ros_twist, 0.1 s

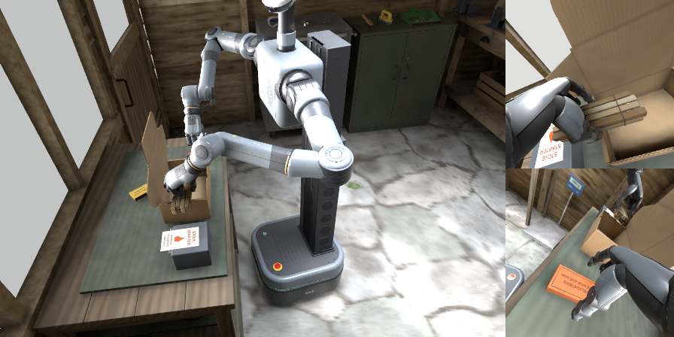R 414 -83 67, 0 4 -100, 24 97 4, 60, tips 17 -6 124, 28 98 125, 6 44 75, -13 40 67. L 510 284 158, -1 -25 -97, -100 1 0, 33, tips 16 -12 124, 26 -77 125, 6 -45 63, -13 -42 57. Base. Camera 453 1160 893, -16 -77 -62, -96 26 -7

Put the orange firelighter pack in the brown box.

right_twist: {linear: {x: 0.000, y: 0.000, z: 0.000}, angular: {x: 0.00, y: 0.00, z: 0.00}}
right_gripper: {position: 0.060}
right_thumb: {thumb_x: 0.000, thumb_y: 0.000, thumb_z: 0.000}
right_index: {index_x: 0.000, index_y: 0.000, index_z: 0.000}
right_middle: {middle_x: 0.000, middle_y: 0.000, middle_z: 0.000}
right_ring: {ring_x: 0.000, ring_y: 0.000, ring_z: 0.000}
left_twist: {linear: {x: -0.031, y: -0.237, z: -0.022}, angular: {x: 0.00, y: 0.00, z: 0.00}}
left_gripper: {position: 0.017}
left_thumb: {thumb_x: 0.000, thumb_y: 0.000, thumb_z: 0.000}
left_index: {index_x: 0.000, index_y: 0.000, index_z: 0.000}
left_middle: {middle_x: 0.000, middle_y: 0.000, middle_z: 0.000}
left_ring: {ring_x: 0.000, ring_y: 0.000, ring_z: 0.000}
cmd_vel: {linear: {x: 0.000, y: 0.000}, angular: {z: 0.00}}
